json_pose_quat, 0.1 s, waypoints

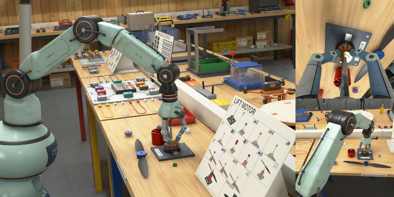R 577 -145 60, 0 0 -100, -100 4 0, 29, tips 0 -21 146, 20 11 146, -21 12 146. Base. Camera 602 -1868 662, -6 97 -25, 100 5 -6
{"arm": {"position": [0.577, -0.145, 0.060], "rotation": [0.000, 0.692, -0.722, -0.003], "gripper": 0.029, "thumb": [0.000, -0.021, 0.146], "index": [0.020, 0.011, 0.146], "middle": [-0.021, 0.012, 0.146]}, "base": [0.000, 0.000, 0.000]}

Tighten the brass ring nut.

{"arm": {"position": [0.577, -0.146, 0.060], "rotation": [0.000, 0.702, -0.712, -0.003], "gripper": 0.015, "thumb": [0.000, -0.020, 0.146], "index": [0.019, 0.011, 0.146], "middle": [-0.020, 0.012, 0.146]}}
